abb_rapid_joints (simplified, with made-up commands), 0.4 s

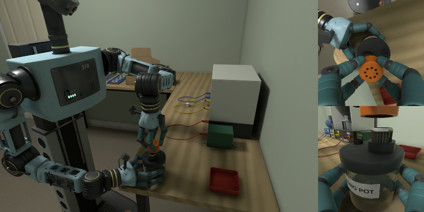R joints -15 3 -12 105 79 -47 7, 438 8 840, 51 85 -13, 86 -51 1, 75, tips 19 -45 131, 19 47 131, -19 47 131, -19 -45 132. L joints 74 15 -71 93 -106 105 161, 447 5 952, 0 0 -100, 4 100 0, 17, tips 19 17 129, 19 -17 130, -19 -18 130, -19 18 130. Torso joints 682. Base. Camera 774 -462 1364, -49 77 -42, 85 52 -4
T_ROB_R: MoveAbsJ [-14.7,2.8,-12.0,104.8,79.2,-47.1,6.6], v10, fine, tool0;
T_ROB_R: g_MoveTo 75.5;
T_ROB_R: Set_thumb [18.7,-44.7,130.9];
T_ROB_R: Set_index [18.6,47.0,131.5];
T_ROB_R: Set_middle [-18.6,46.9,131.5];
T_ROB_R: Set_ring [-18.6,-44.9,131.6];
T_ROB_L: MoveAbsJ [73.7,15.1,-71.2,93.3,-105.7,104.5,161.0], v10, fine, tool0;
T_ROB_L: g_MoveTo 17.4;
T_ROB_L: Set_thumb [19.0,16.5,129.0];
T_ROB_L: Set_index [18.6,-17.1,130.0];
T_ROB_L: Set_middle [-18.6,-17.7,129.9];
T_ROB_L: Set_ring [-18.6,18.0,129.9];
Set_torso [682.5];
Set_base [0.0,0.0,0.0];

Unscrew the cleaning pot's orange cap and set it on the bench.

T_ROB_R: MoveAbsJ [-14.7,2.8,-12.0,104.8,79.4,-47.1,6.6], v10, fine, tool0;
T_ROB_R: g_MoveTo 60.8;
T_ROB_R: Set_thumb [18.7,-2.7,120.9];
T_ROB_R: Set_index [18.6,-15.0,107.5];
T_ROB_R: Set_middle [-18.6,-15.1,107.5];
T_ROB_R: Set_ring [-18.6,14.1,108.6];
T_ROB_L: MoveAbsJ [77.7,25.4,-77.0,99.4,-100.1,99.1,116.7], v150, fine, tool0;
T_ROB_L: g_MoveTo 2.2;
T_ROB_L: Set_thumb [18.0,2.4,123.0];
T_ROB_L: Set_index [18.6,10.0,116.0];
T_ROB_L: Set_middle [-18.6,8.3,116.9];
T_ROB_L: Set_ring [-18.6,-9.1,116.8];
